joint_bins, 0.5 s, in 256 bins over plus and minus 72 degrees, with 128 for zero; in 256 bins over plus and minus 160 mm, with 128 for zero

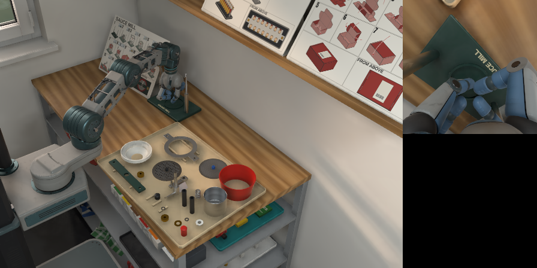R joints -11 -9 62 42 1 75 -77, 731 212 44, 2 0 -100, -10 99 0, 2, tips 0 0 157, 21 0 124, 0 21 124, -21 0 125. Torso joints 594. Base. Camera -219 -1283 1263, 47 62 -63, 80 -60 1

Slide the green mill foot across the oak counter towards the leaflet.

127 130 132 118 130 119 126 3 128 128 128 128 128 128 128 128 128 128 128 128 128 128 128 128
